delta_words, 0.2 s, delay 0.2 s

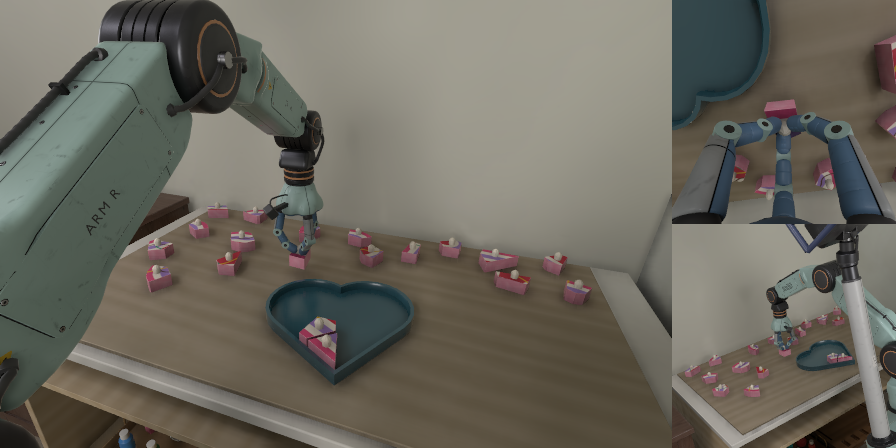R -70 378 729, 0 100 1, -47 -1 88, 8, tips 0 -12 143, 11 6 143, -11 5 143. Base. Camera 452, 1 40 92, 100 -2 0

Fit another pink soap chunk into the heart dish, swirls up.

R right 8 up 4 near 107 cw 14 close 8t500514492i478489485m522489485 B500500500
